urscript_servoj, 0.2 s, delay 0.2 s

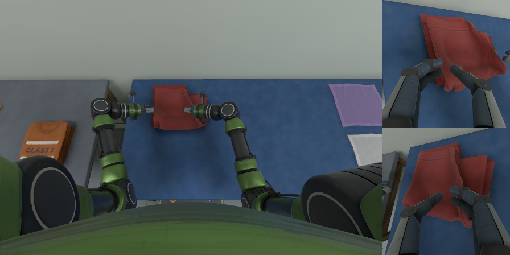R joints -11 -3 97 65 -67 65, 537 2 915, 53 40 -75, 23 -92 -32, 12, tips 0 -15 145, 12 14 146, -12 15 147. L joints 20 0 95 65 -97 53, 537 207 916, 52 -37 -77, -26 -93 26, 13, tips 0 16 146, 12 -15 147, -12 -14 146. Torso joints 711. Base. Head 0 66. Camera 92 1 1693, 40 0 -91, 0 -100 0
servoj([-0.1911, -0.0556, 1.6872, 1.1313, -1.1621, 1.1423]) # right
rq_move(230) # right
set_thumb([0.000, -0.015, 0.145]) # right
set_index([0.012, 0.014, 0.146]) # right
set_middle([-0.012, 0.015, 0.147]) # right
servoj([0.3550, 0.0012, 1.6575, 1.1414, -1.6986, 0.9184]) # left
rq_move(228) # left
set_thumb([0.000, 0.016, 0.146]) # left
set_index([0.012, -0.015, 0.147]) # left
set_middle([-0.012, -0.014, 0.146]) # left
set_torso([0.711])
set_base([0.000, 0.000, 0.0000])
set_head([0.0012, 1.1529])

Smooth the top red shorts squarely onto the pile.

servoj([-0.2522, 0.1456, 1.5093, 1.0376, -1.2035, 1.4026]) # right
set_middle([-0.012, 0.015, 0.146]) # right
servoj([0.2741, 0.1552, 1.5091, 1.0967, -1.6782, 1.1490]) # left
rq_move(229) # left
set_thumb([0.000, 0.016, 0.145]) # left
set_index([0.012, -0.015, 0.146]) # left
set_base([0.000, 0.000, -0.0001])
set_head([-0.0014, 1.1536])
